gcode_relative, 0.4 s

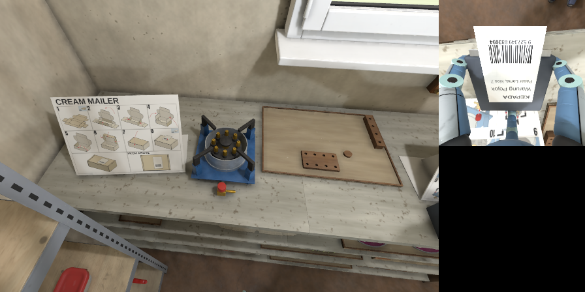R 479 -432 882, 0 0 -100, 36 93 1, 132, tips 0 -79 147, 64 38 149, -60 35 150. Base. Camera 39 235 1545, 56 20 -81, 33 -94 0

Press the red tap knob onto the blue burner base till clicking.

G91 G1 X0.0 Y0.0 Z0.0 A0.0 B0.0 C0.0 S110.3
M100 (thumb) 0.0 38.8 2.8
M100 (index) -45.2 -29.3 -6.1
M100 (middle) 47.6 -27.5 -6.0
